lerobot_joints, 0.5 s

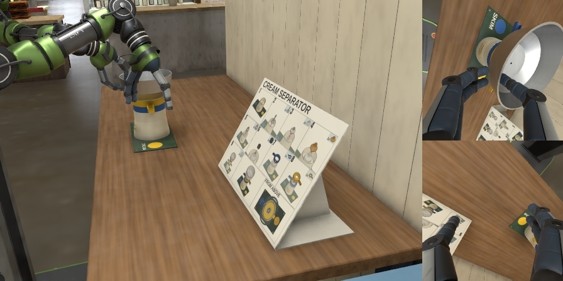R joints -23 -13 122 -38 -95 -114, 391 -162 233, 0 0 -100, -63 78 0, 120, tips 0 -69 146, 12 68 147, -12 68 147. L joints -47 -35 124 -65 -65 -101, 346 150 214, 43 13 -89, 86 24 45, 15, tips 0 18 144, 12 -14 146, -12 -15 146. Torso joints 814. Base. Camera 245 -1206 545, 27 88 -39, 95 -31 -4
{"right_j1.pos": -23.1, "right_j2.pos": -13.0, "right_j3.pos": 121.7, "right_j4.pos": -38.3, "right_j5.pos": -94.6, "right_j6.pos": -113.8, "right_grip.pos": 95, "right_thumb_x.pos": 0.0, "right_thumb_y.pos": -68.7, "right_thumb_z.pos": 145.6, "right_index_x.pos": 11.5, "right_index_y.pos": 68.5, "right_index_z.pos": 146.8, "right_middle_x.pos": -11.5, "right_middle_y.pos": 67.8, "right_middle_z.pos": 147.1, "left_j1.pos": -47.0, "left_j2.pos": -34.7, "left_j3.pos": 123.5, "left_j4.pos": -64.8, "left_j5.pos": -64.6, "left_j6.pos": -100.7, "left_grip.pos": 12, "left_thumb_x.pos": 0.0, "left_thumb_y.pos": 17.5, "left_thumb_z.pos": 144.5, "left_index_x.pos": 11.5, "left_index_y.pos": -14.4, "left_index_z.pos": 146.1, "left_middle_x.pos": -11.5, "left_middle_y.pos": -14.6, "left_middle_z.pos": 145.9, "t1.pos": 814.3, "forward.pos": 0.0, "left.pos": 0.0, "turn_left.pos": 0.0}

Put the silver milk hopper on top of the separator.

{"right_j1.pos": -23.1, "right_j2.pos": -13.0, "right_j3.pos": 121.8, "right_j4.pos": -38.3, "right_j5.pos": -94.6, "right_j6.pos": -113.8, "right_grip.pos": 95, "right_thumb_x.pos": 0.0, "right_thumb_y.pos": -68.3, "right_thumb_z.pos": 146.0, "right_index_x.pos": 11.5, "right_index_y.pos": 69.0, "right_index_z.pos": 146.5, "right_middle_x.pos": -11.5, "right_middle_y.pos": 68.3, "right_middle_z.pos": 147.0, "left_j1.pos": -47.4, "left_j2.pos": -35.2, "left_j3.pos": 126.8, "left_j4.pos": -63.7, "left_j5.pos": -66.2, "left_j6.pos": -103.4, "left_grip.pos": 21, "left_thumb_x.pos": 0.0, "left_thumb_y.pos": 22.4, "left_thumb_z.pos": 145.4, "left_index_x.pos": 11.5, "left_index_y.pos": -20.6, "left_index_z.pos": 146.1, "left_middle_x.pos": -11.5, "left_middle_y.pos": -20.6, "left_middle_z.pos": 146.9, "t1.pos": 814.3, "forward.pos": -0.1, "left.pos": -0.1, "turn_left.pos": 0.0}
